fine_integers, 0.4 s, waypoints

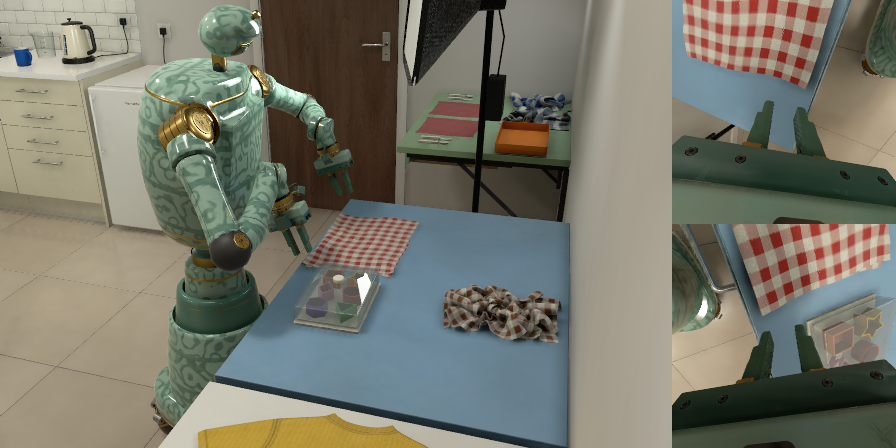R 319 -150 847, 37 -4 -93, 92 -11 37, 28. L 364 233 860, 35 -5 -94, -93 11 -35, 26. Base. Camera 717 -1627 1638, -18 89 -43, 98 19 -2
31927,-14961,84693,21153,18838,3625,2791,36380,23252,85959,-19059,21568,-3986,2637,0,0,0

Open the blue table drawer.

31929,-14968,84678,21151,18837,3619,2791,36386,23237,85925,-19065,21566,-3968,2638,-864,1291,84
